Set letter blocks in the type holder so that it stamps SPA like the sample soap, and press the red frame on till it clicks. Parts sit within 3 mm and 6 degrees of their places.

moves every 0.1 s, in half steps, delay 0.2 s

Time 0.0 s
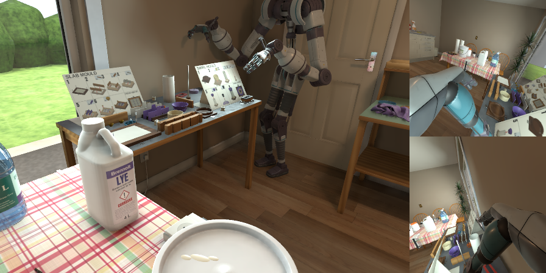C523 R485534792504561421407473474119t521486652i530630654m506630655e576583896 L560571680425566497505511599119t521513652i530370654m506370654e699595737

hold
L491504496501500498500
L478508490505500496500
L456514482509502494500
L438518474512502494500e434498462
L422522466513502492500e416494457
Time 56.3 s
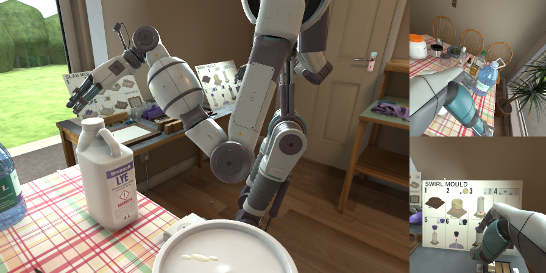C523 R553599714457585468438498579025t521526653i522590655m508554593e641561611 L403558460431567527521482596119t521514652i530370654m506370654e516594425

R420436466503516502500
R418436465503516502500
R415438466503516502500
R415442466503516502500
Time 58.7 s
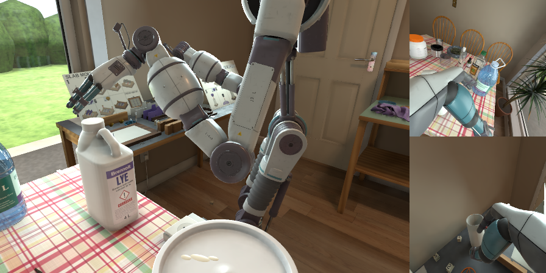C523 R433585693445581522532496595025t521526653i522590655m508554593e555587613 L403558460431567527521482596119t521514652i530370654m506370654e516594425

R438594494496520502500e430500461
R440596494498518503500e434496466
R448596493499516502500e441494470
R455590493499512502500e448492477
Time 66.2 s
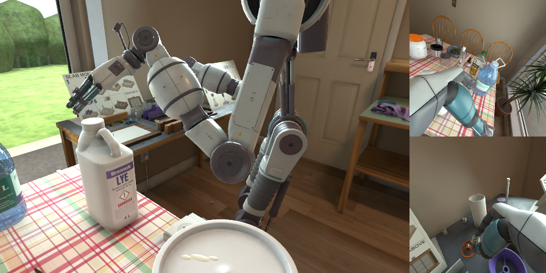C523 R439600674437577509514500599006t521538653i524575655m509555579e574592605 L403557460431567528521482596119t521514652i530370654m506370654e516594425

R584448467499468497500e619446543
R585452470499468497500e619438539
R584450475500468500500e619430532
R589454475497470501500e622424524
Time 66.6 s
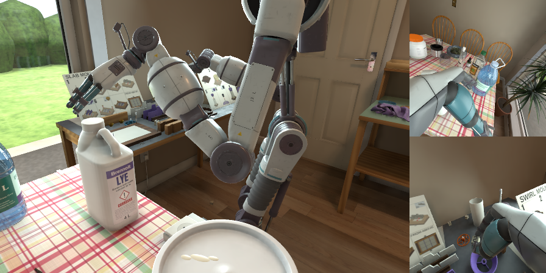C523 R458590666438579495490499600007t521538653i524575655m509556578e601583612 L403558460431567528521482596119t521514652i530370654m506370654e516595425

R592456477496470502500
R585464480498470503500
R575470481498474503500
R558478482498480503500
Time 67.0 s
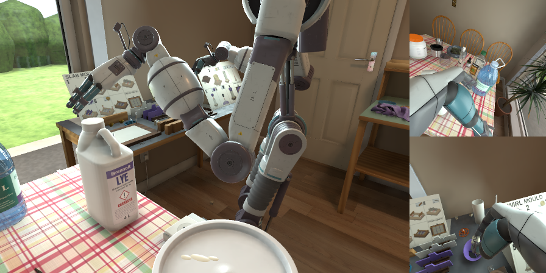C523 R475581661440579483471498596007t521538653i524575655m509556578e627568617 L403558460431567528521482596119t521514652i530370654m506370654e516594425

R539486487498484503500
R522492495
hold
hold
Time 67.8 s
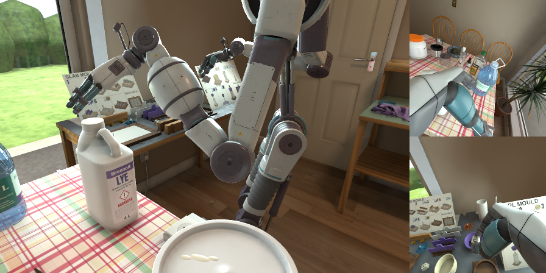C523 R491574656443577471453498588007t521538653i524575655m509556578e644554616 L403558460431567528521482596119t521514652i530370654m506370654e516594425

B498492496
R501500503 B496487493
B495482490
B494478487
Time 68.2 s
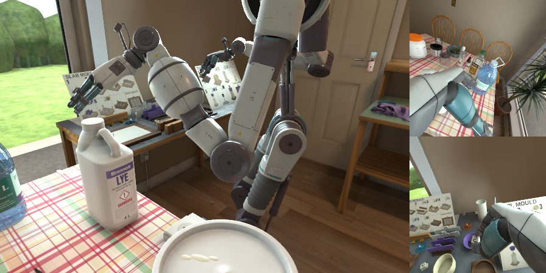C523 R494574658443577471453498588007t521538653i524575655m509556578e646553617 L403558463431567528522482596119t521514652i530370654m506370654e516594427

B492474484
B491471483
B491468481
B490466480
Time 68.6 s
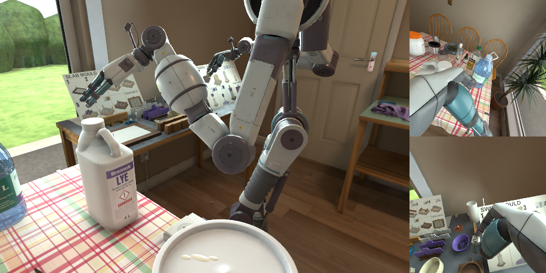C523 R503574668442577473456498590007t521538653i524575655m509556578e655553622 L406558477432567531525482595119t521514652i530370654m506370654e518594437

B489464479
B489463479
B489464479
B489465479
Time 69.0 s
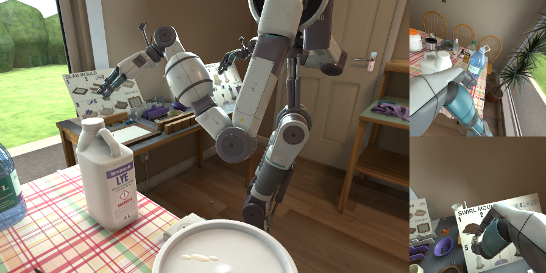C523 R523574687440577477462498593007t521538653i524575655m509556578e669553630 L413558503435567535532482593119t521514652i530370654m506370654e521594453

Rt502508498 B490466480
B491468481
B492471483
B492474485
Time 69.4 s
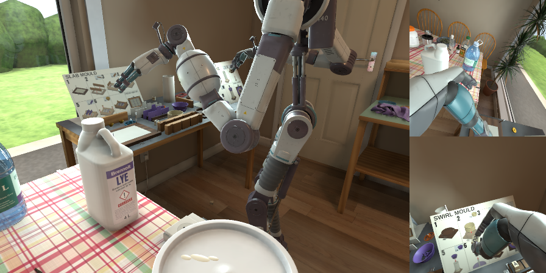C523 R543574703439577481468498595007t522538653i524575655m509556578e685553637 L421557526437567539537482591119t521514652i530370654m506370654e526594469

B493478487
B495483490
B497488493
B498492496
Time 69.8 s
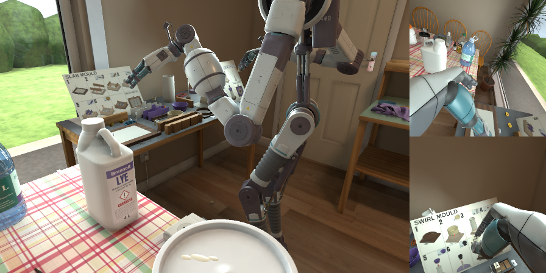C523 R557574713438576484472498596007t522538653i524575655m509556578e697553641 L428557542439567542541482589119t521514652i530370654m506370654e530594482

hold
hold
hold
hold
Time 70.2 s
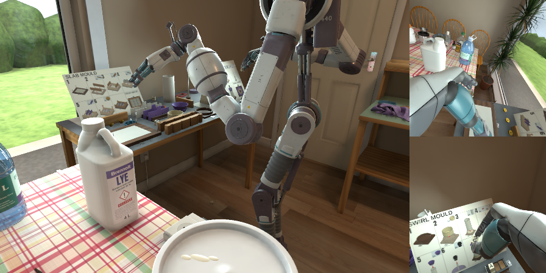C523 R561574716438577484473498596007t522538653i524575655m509556578e701553643 L430557546439567542542482589119t521514652i530370654m506370654e532594486

hold
hold
R508508507500496500500 L507510498501502503500
R514520513500490500500 L514528490501506504500
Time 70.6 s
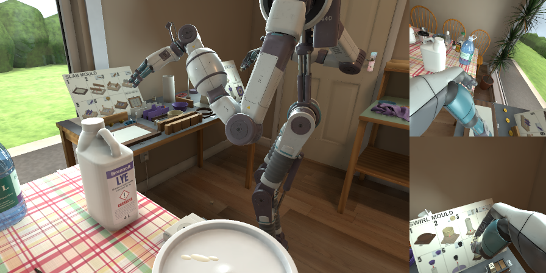C523 R560574716438577484473498596007t522538653i524575655m509556578e700553643 L429558545439567542542482589119t521514652i530370654m506370654e532594485

R521534518501482498500 L523548482497510508500
R528544524499476497500 L531564477495514509500e582498414
R533552532499474497500 L541578472489520509500e591486387
R539556541499474497500e516428552 L545584467486524510500e596470374
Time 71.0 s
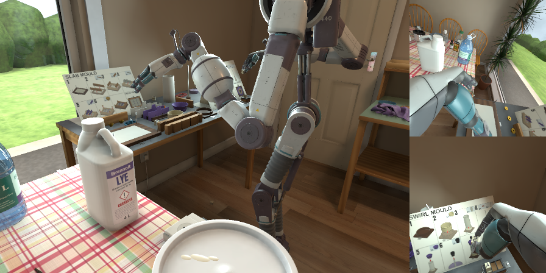C523 R564580718441577478464498593007t522538653i524575655m509556578e704547645 L433565543439565545548485587119t521514652i530370654m506370654e540595479

R549558548499474497500e499476529 L550584464486528510500e597456368
R556560553499474497500e485512514 L556582464489532509500e594440367
R558564547499474497500e480526510 L561580464491534508500e588428371
R555564544501474498500 L563576462496532507500e582420382
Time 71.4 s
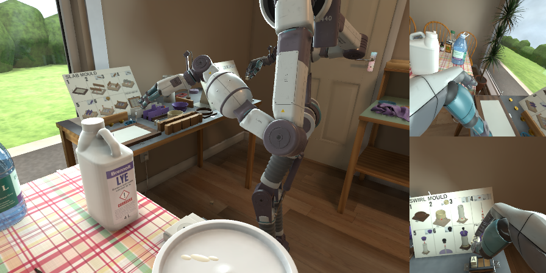C523 R574592727448578466446500584007t522538653i524575655m509556578e707534655 L443583536444566549564498577119t521514652i530370654m506370654e560589453

R549560538503474499500 L563576462494530504500e569418397
R540552531504478499500 L563576464493528502500e560424417
R530534525503484499500 L556566466495524503500e551434437
R520520515501488496500 L548558470495520503500
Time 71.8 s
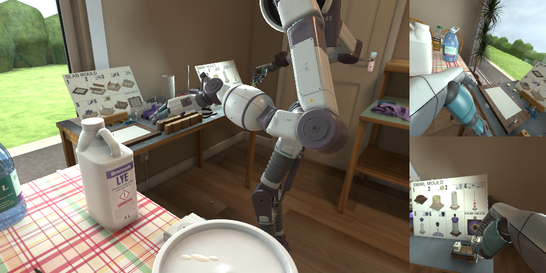C523 R585606736455579457430500572007t522538653i524575655m509556578e701541657 L458600529454567557580504560119t521514652i530370654m506370654e577573428

R510508508 L535542478495514503500
L522530486497510501500
R500502500 L511516493
hold
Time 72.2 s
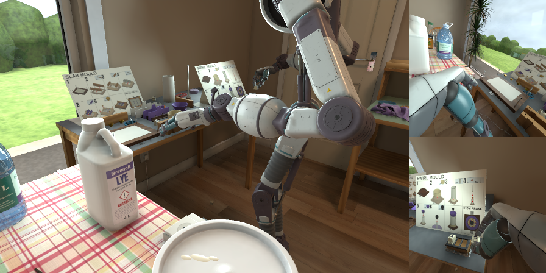C523 R589609738459579455426500567007t522538653i524575655m509556578e698544660 L467611523460569561587508548119t521514652i530370654m506370654e587562418

hold
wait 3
R500502500 L501502498
hold
L501502498
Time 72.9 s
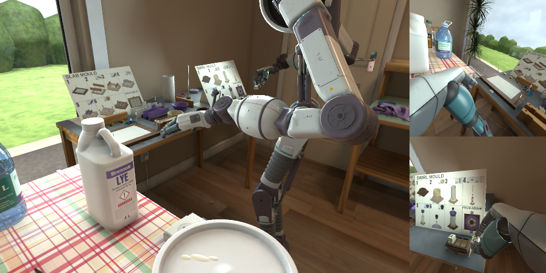C523 R589610738460580455426500567007t522538653i524575655m509556578e698544660 L468612523461569561588508547119t521514652i530370654m506370654e588561417

hold
R501500498
R499500497
R488502492
R472506482500504500500
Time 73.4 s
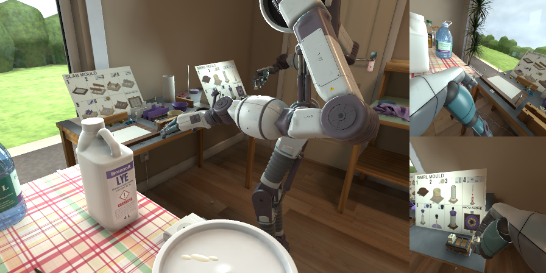C523 R589610738460580455426500567007t522538653i524575655m509556578e698544659 L468612522461569561588508547119t521514652i530370654m506370654e589561417

R455512472500508500500
R448516466499508502500
R455524470501506503500
R470532482502504501500
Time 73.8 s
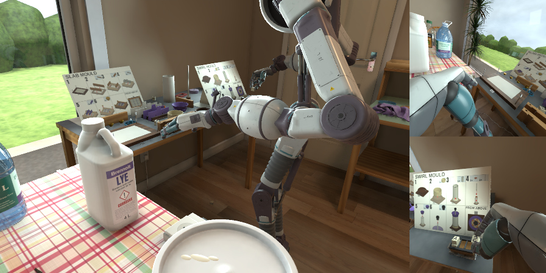C523 R582612734458579456428500569007t522538653i524575655m509556578e698544659 L468612522461569561588508547119t521514652i530370654m506370654e589561417

R486532491e494506498
R497528497500502500500e494508500
R500518500
R500506500
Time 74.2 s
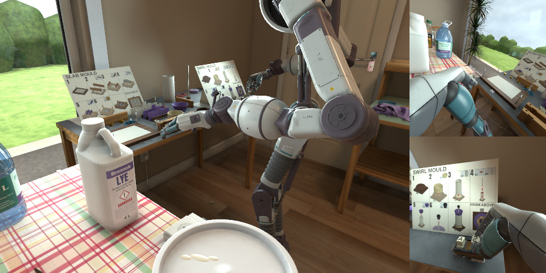C523 R576618730457580458430500571007t522538653i524575655m509556578e696547658 L468612522461569561588508547119t521514652i530370654m506370654e589561417

hold
hold
hold
R498502499
R496506499
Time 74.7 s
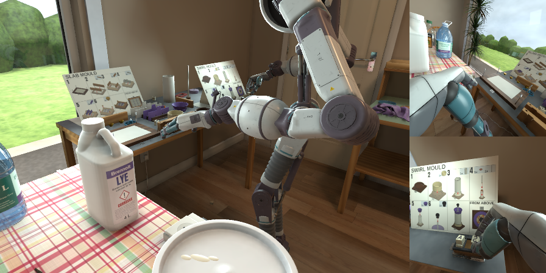C523 R576620730456580458430500572007t522538653i524575655m509556578e696548658 L468612522461569561588508547119t521514652i530370654m506370654e589561417

R498506499
R500506500
R501506498
R501508498
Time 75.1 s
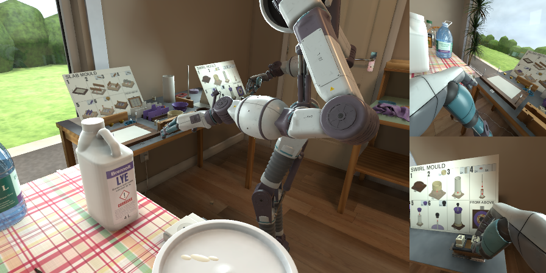C523 R576621730456580458430500572007t522538653i524575655m509556578e695549658 L468612522461569561588508547119t521514652i530370654m506370654e589561417

R500508500
hold
R500502500
R500504500
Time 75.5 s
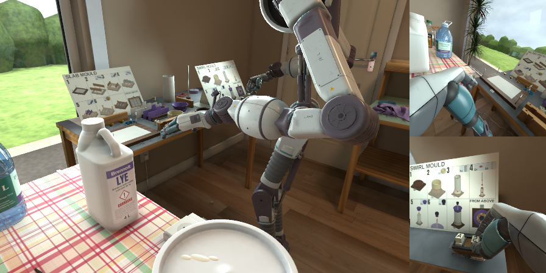C523 R576622730456580458430500572007t522538653i524575655m509556578e695550658 L468612522461569561588508547119t521514652i530370654m506370654e589561417

R500504500
R500506500
hold
hold
Rt499508498
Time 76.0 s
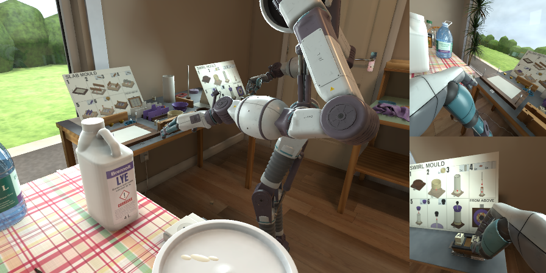C523 R576623730456579458430500571007t523538653i524575655m509556578e694550657 L468612522461569561588508547119t521514652i530370654m506370654e589561417

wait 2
R500502500t500504499i501496499
R498504499t501500500i500499500
Rt500499500i500501500
hold
Rt500499500i500501500
Rt500499500i500502500
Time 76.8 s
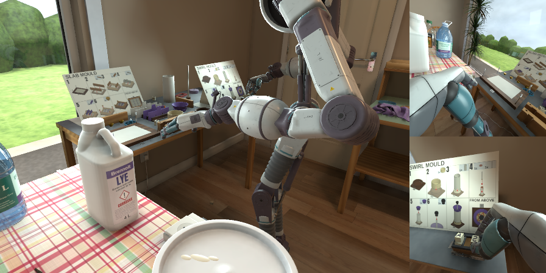C523 R576623730457580458430500571009t523537653i524576655m509556578e694550658 L468612522461569561588508547119t521514652i530370654m506370654e589561417

Rt500495500i499506500m500500501
Rt499491500i498512500m500500502
Ri498514500m500499509
Rt499497500i499506500m500499511
Ri500501500m500499509
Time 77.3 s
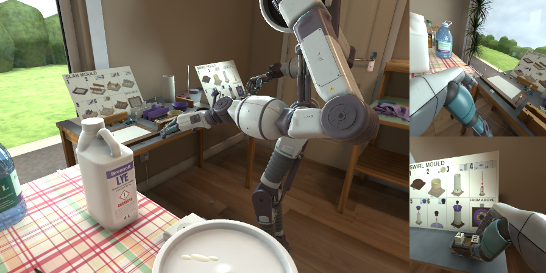C523 R576623730456580458430500572020t522530653i523585655m509555580e694550657 L468612522461569561588508547119t521514652i530370654m506370654e589561417

Ri500498500m500500503
Rm500500503
R500498500
hold
R500496500
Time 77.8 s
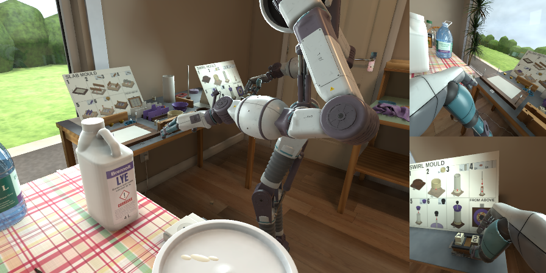C523 R576623730456580458430500572022t522529653i522588655m509554591e694550657 L468612522461569561588508547119t521514652i530370654m506370654e589561417

hold
hold
R496498494
R486494485
